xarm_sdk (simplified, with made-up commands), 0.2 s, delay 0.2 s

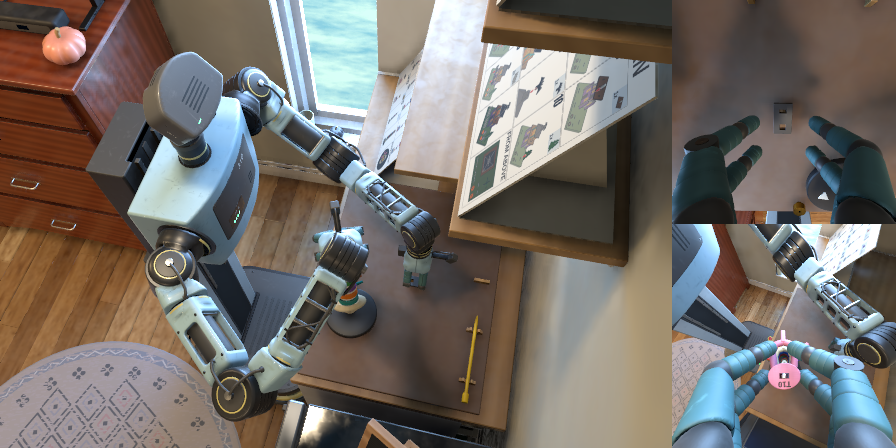R 366 -73 1148, -23 54 -81, 92 38 0, 10, tips 18 -15 129, 19 11 128, -19 23 131, -19 -23 131. L 520 32 842, 0 0 -100, 1 -100 0, 50, tips 19 33 131, 19 -33 131, -19 -32 131, -19 33 131. Base. Camera 589 -631 2257, -19 47 -87, 97 24 -8
right.set_servo_cartesian([366.0, -73.0, 1148.1, -179.7, -35.9, 112.3])
right.set_gripper_position(75)
right.move_thumb(18.5, -14.9, 128.6)
right.move_index(18.6, 11.1, 127.5)
right.move_middle(-18.6, 23.3, 130.6)
right.move_ring(-18.6, -22.8, 131.0)
left.set_servo_cartesian([520.4, 32.0, 841.9, -179.9, -0.2, 0.5])
left.set_gripper_position(380)
left.move_thumb(18.6, 33.2, 131.0)
left.move_index(18.6, -33.0, 131.1)
left.move_middle(-18.6, -32.5, 130.9)
left.move_ring(-18.6, 32.8, 131.0)
base.move(0.0, 0.0, 0.0)

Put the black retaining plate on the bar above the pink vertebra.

right.set_servo_cartesian([365.9, -73.0, 1145.4, -179.6, -35.9, 112.3])
right.set_gripper_position(69)
right.move_thumb(18.6, -15.3, 128.6)
right.move_index(18.6, 10.9, 127.2)
right.move_middle(-18.6, 10.2, 127.0)
right.move_ring(-18.6, -10.3, 127.3)
left.set_servo_cartesian([520.3, 32.1, 841.9, -180.0, -0.1, 0.6])
left.move_thumb(18.6, 33.3, 131.7)
left.move_middle(-18.6, -32.6, 131.2)
left.move_ring(-18.6, 32.8, 130.9)
base.move(0.0, -0.1, 0.0)
